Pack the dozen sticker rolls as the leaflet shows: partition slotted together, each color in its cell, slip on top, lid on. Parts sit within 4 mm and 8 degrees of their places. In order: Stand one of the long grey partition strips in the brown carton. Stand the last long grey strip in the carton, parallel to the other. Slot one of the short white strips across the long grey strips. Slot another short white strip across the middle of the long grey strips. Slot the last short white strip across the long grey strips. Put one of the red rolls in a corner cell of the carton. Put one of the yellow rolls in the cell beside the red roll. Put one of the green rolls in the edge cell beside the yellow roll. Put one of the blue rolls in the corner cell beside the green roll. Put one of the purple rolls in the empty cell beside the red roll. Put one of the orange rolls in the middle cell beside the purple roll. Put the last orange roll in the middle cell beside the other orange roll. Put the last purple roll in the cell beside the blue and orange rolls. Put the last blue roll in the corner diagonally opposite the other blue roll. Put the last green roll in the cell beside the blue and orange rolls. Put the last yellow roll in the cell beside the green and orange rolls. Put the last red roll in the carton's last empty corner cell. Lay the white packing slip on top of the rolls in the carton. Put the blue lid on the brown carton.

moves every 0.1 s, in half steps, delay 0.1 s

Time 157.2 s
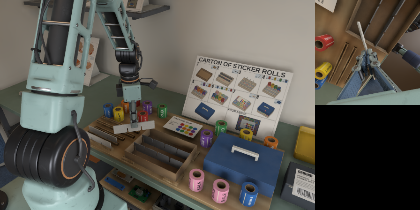C532 R475632432499600500524500403002e466496375

R568500458500462498500
R566500458500464500500
R568500456498464500500
R574502452498464500500
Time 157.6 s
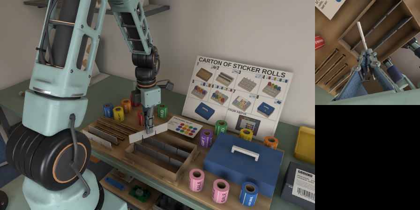C532 R490632423499600500551501414002e474494369

R578506452500464500500
R566510458500464500500
R548514469500464498500e537508480
R531520480500468498500e534510490
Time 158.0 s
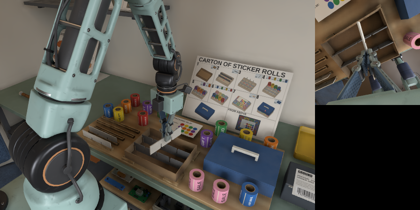C532 R506633413498600500572501431002e483495364

R519526487500474500500e524512503
R510524495500484500500
R504518498
R500508500
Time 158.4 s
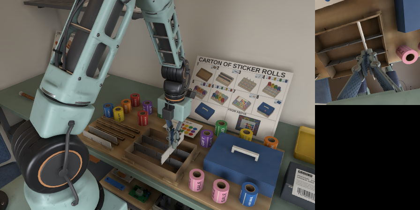C532 R511638410499600499584501446002e489497363

R498502500
hold
R500500500
hold
R500504502
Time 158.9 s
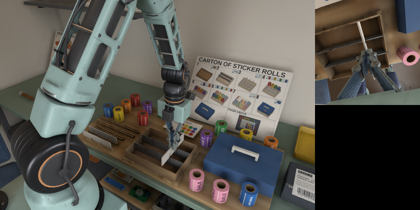C532 R511639410499600500584500446002e489498364

R500506502
hold
hold
hold
R500504500
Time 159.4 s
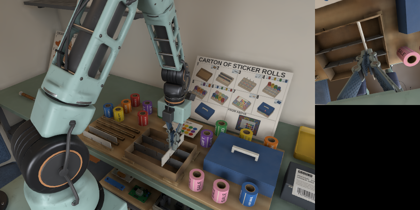C532 R511640410499600500584500446002e489498365

R500510500
R500520500
R500528500
R500532500
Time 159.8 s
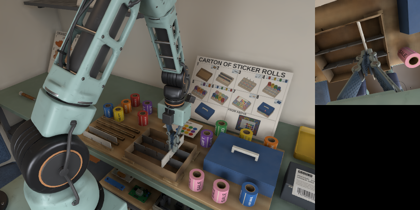C532 R511643410499600499584501446002e490500366

R500532500
R500526500
R500520500
R500510500
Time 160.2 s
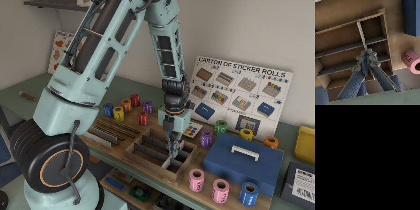C532 R511649410499600499584501446002e493503370

hold
R500502500500500500500
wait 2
R500502500500500500510
hold
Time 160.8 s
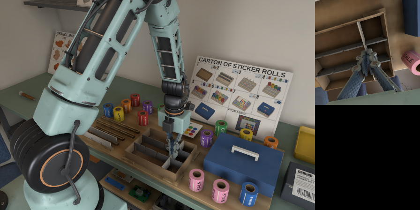C532 R511650410499600500584500446002e493504371

hold
hold
hold
hold
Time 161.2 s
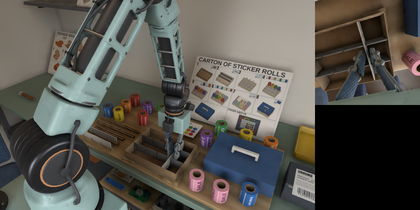C532 R511650410499600500584500446016e493504371

R500478500
R500456500500502500500
R498450500500514500500
R494456502500526500500
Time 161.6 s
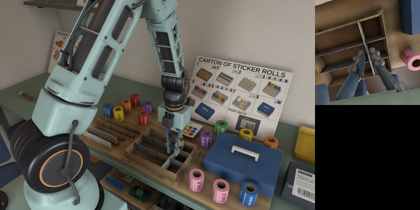C532 R511644410499600500583500444016e491501368

R481468511500532500500
R463478518500534500500
R443488527500536500500
R430492536500534500500
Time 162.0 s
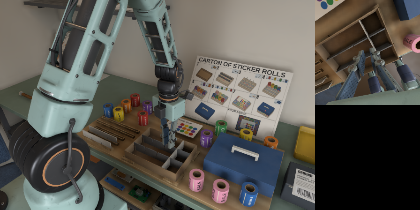C532 R506638412499600500569501428016e484497366

R428496536498534500500
R430500534498536500500
R432500532500536500500
R432500532502536500500
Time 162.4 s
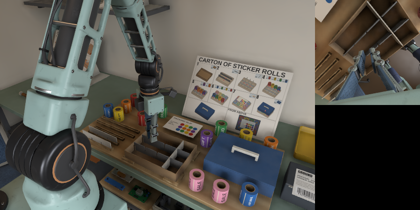C532 R489637420500600499545500410016e474496372

R434500532502536500500
R434500534500538502500
R434500534500538502500
R434500532500536500500
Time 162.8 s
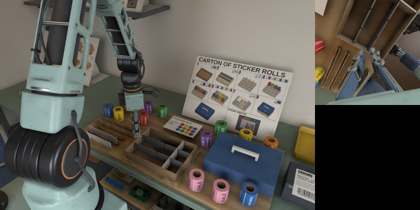C532 R474637427499600500518500402016e465496376

R432500532500536500500
R432500534500536500500
R430500534500534500500e463508516
R428500536500534500500
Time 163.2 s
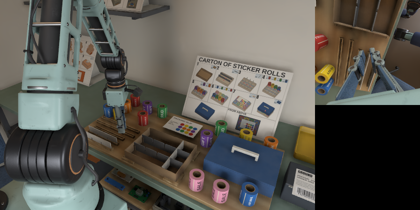C532 R459637434499600499490499400016e455498380

R424502538502534500500
R424506536502536500500
R437510529500536500500
R453514522500534500500
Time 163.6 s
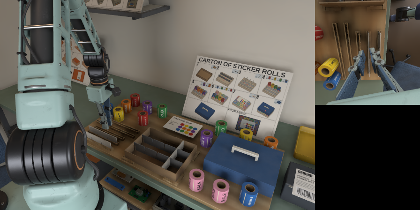C532 R443638442500600500464500407016e446501385

R471520514502530500500
R482524509502524500500
R492520506
R498514502500504502500
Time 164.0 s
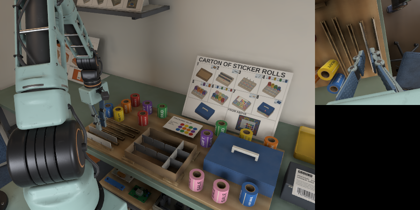C532 R437642445500600500446500416016e439505388

R500506498
R500502498
hold
hold
R500514500
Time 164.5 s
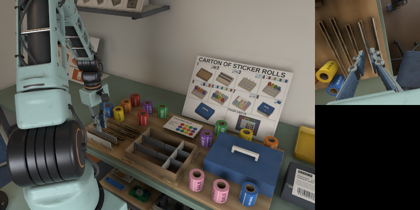C532 R437644445499600500445499416016e439506389

R500528500
R500532502
R500528502
R500518500
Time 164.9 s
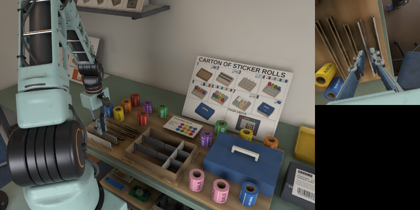C532 R437648445499600500445499416016e439508392

R500508500
hold
hold
R500500498500500500484
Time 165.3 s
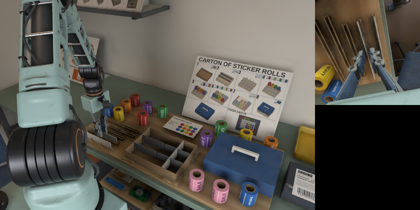C532 R437651445499600500445499416016e439510394

hold
R500500500
hold
hold
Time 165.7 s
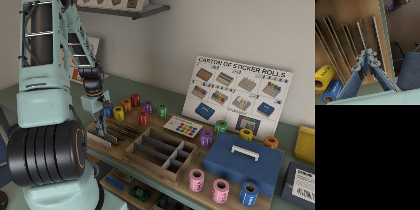C532 R437651445499600500445499416002e439510394

hold
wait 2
R500478500
R500454500500498500500
R500438500500492500500
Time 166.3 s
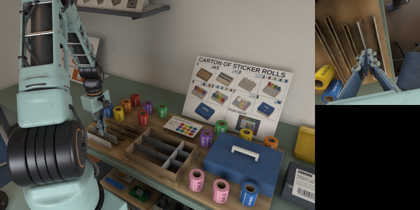C532 R437649445499600500445499416002e439509392

R500436500500486500500
R504446498500478498500
R512462495500470498500
R525476489498464500500
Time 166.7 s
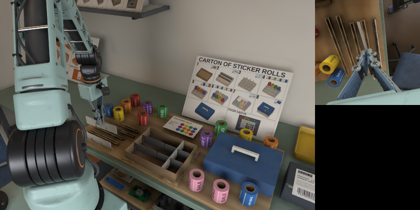C532 R437636444500600500455500411002e440502385

R541484482498462500500
R557490475500464500500
R567496470500464500500
R569498470498464500500
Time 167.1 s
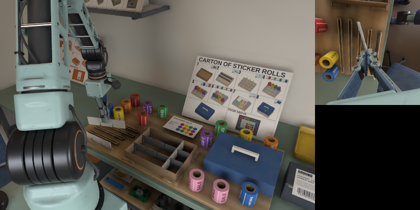C532 R446632441500600500481500402002e447498381

R563500471498464500500
R561500473500462500500
R561500473500462500500
R561500473500464500500
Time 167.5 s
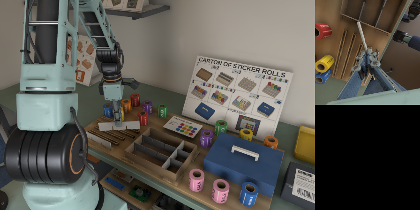C532 R460632435500600500510500400002e456495377

R561500473500462498500
R561500473500462498500
R561500473498464500500
R567500470498464500500
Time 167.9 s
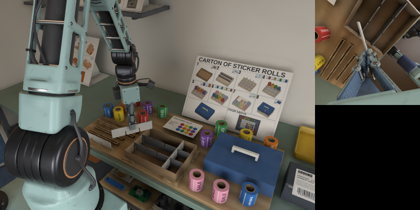C532 R473632429500600501538501407002e463494374

R570502468500464500500
R570504468500464500500
R567506470500464498500
R555508477500464498500
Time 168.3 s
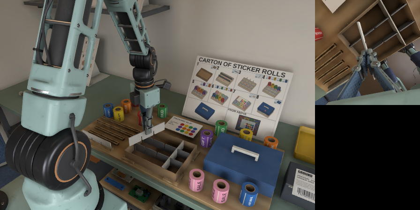C532 R489632422500600500562501421002e472494370

R539512482500464500500e538506490
R525520489500466500500
R518526491500472500500
R510522495500486498500
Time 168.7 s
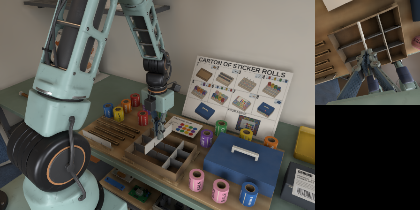C532 R498635418500600500580501440002e480495368

R504518498500496498500
hold
hold
hold
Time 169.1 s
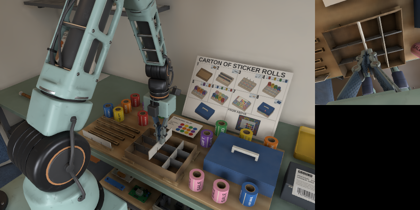C532 R499639417500600500584500446002e482497370

hold
R500506500
R500512500
R500518500
R500522500
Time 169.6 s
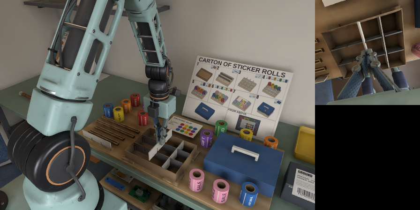C532 R499640417500600500584500446002e482498371

R500530500
R500536500
R500534500
R500526500
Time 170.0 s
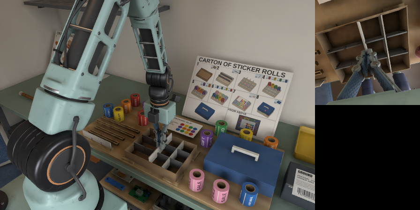C532 R499646417500600500584500446002e484501375

R500514500
hold
hold
R500504500502500500510
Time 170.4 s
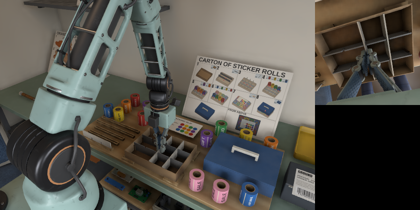C532 R499650417500600500584500446002e485503377

hold
hold
hold
hold
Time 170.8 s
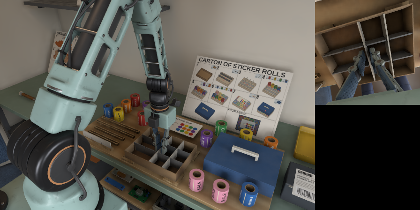C532 R499650417500600501584500446016e485503377

R500498500
hold
hold
hold
R500480500
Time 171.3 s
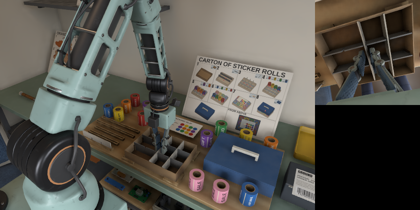C532 R499650417500600501584500446016e485503377

R500458500500502500500
R498452500500514502500
R496460502498526502500
R486470505498532500500
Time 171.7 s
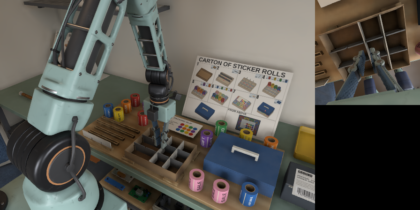C532 R499643417500600501582501442016e483499372

R470478510500536500500
R451486515500536500500
R437490519500536500500
R431496522500536500500
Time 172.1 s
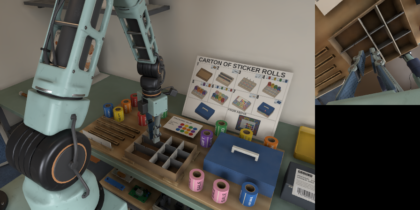C532 R491637420500600501561501421016e476496372

R433498520500534500500
R435500519500534500500
R437500519500536502500
R437500519500536502500
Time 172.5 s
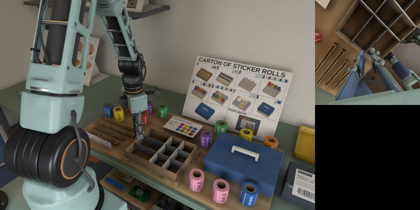C532 R476637424500600501538500407016e466495375

R439498519500536500500
R439498519500536500500
R439500519500536502500
R437500519500536502500
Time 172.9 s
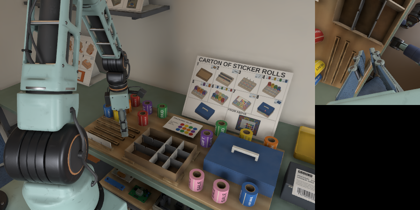C532 R463637428500600500510500401016e457495377

R437500519500534500500
R429500522500534500500
R425502522500534500500
R427504522500534500500
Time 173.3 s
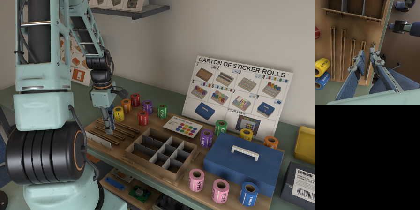C532 R448637433500600500484500401016e447497380

R437506519500534502500
R451510517500536502500
R465514512500536500500
R476520507500528500500
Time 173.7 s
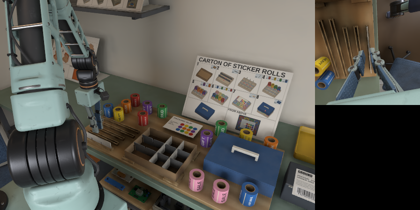C532 R435639436499600499458499409016e438500382

R484522505502522500500
R492520502
R496512500
R500506500500500502500
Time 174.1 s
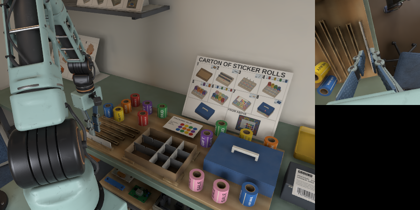C532 R432643437500600500446500416016e434503385

hold
R502500500500500500500
R500500500
R500502500
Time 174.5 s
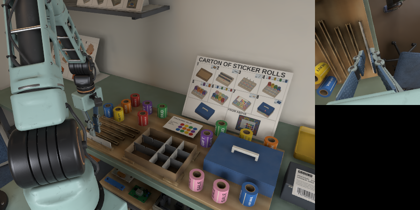C532 R432643437499600500446499416016e434503385

R500512500
R500524498
R500528500
R500524500
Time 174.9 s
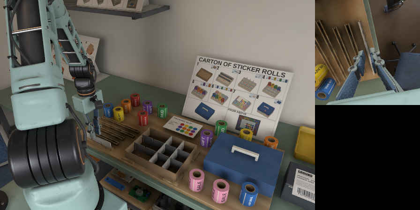C532 R432647437499600500446499416016e434504387

R500516500
hold
R502502500
R502502500500500500484
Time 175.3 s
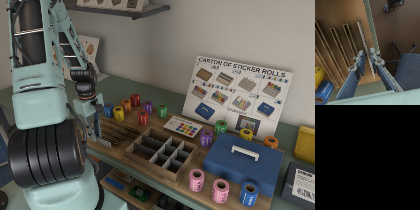C532 R432650437499600500446499416016e434506389

hold
R500500500
hold
hold
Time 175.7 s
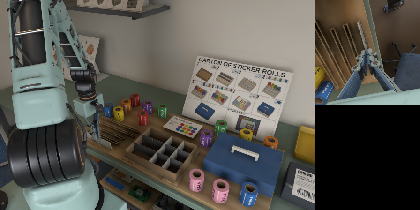C532 R432650437499600500446499416002e434507389

hold
R500478500500496500500e511486487
R500456500500490500500
R502446500500478500500
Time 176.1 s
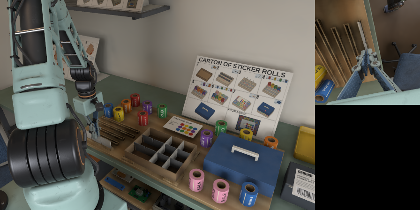C532 R432648437499600500447499415002e435505388

R500446500500468500500
R506454500500464500500
R516464495500462500500
R528474493500462500500
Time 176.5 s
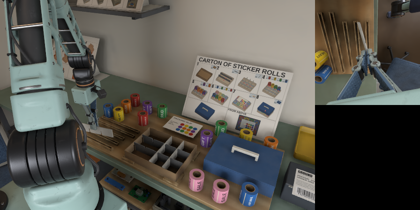C532 R433636437499600500470500405002e438499381

R540480492500462500500
R551486487498462500500
R561492487498462500500
R563498485500464500500
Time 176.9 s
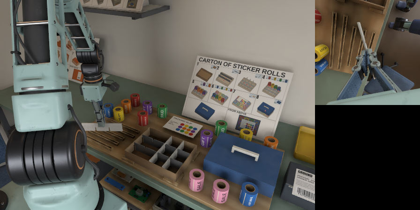C532 R443632435499600500499500400002e445496378

R563500485500464498500
R559500487500464498500
R561500487500462498500
R561500487500462500500
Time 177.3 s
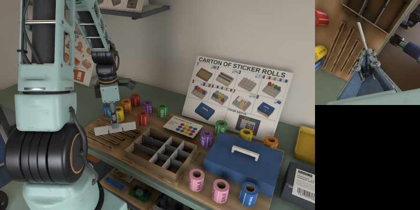C532 R457632432500600500527500404002e453494376

R561500485500462500500
R567502484500464500500
R575504482500464500500
R573506482500464500500
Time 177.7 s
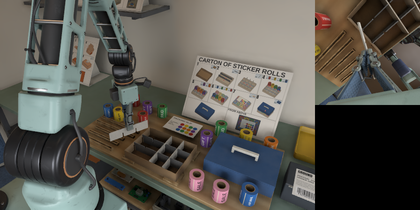C532 R471632429499600500553501415002e461494374

R565508485500464498500
R552510489500464498500
R538512492500462498500
R526518495500466500500
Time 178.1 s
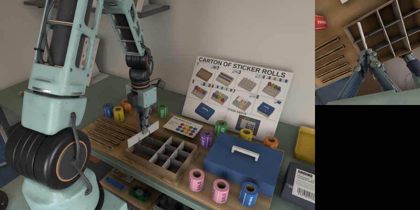C532 R483634426500600500572501430002e470495373

R516524497500474500500
R510524499500484500500
R504518500
hold
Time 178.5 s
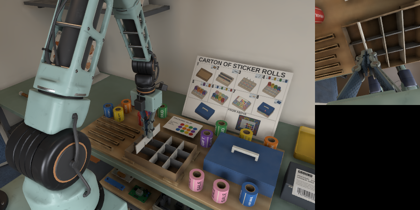C532 R488639425500600500585501447002e475497375

hold
R500500500
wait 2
R500498500
R502496500500500498500
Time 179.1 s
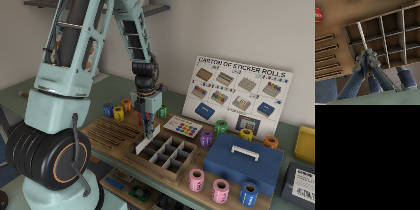C532 R488639425500600500584501446002e475498375

hold
hold
hold
R500500498498500502500
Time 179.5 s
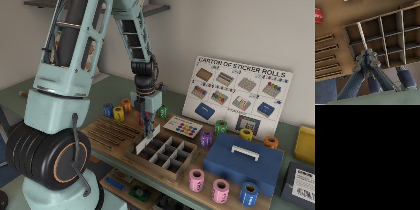C532 R488639425501600500584500447002e474498375

R500500498496500502500
R500500500
hold
hold
